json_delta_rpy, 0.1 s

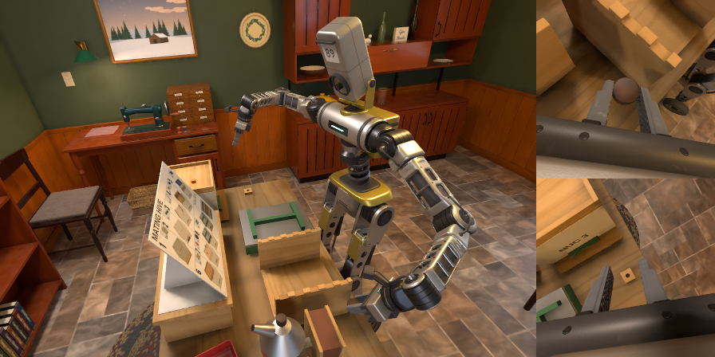R 395 -410 274, 35 -20 -91, -50 -87 0, 34. L 388 475 116, 26 -59 -76, -93 -37 -4, 31. Base. Camera 787 842 826, -35 -79 -51, -90 43 -5

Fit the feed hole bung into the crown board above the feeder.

{"left": {"position": {"x": -8.8, "y": -2.6, "z": 20.3}, "rotation": {"roll": -0.1, "pitch": -0.1, "yaw": 0.1}, "grip": 0.00}}
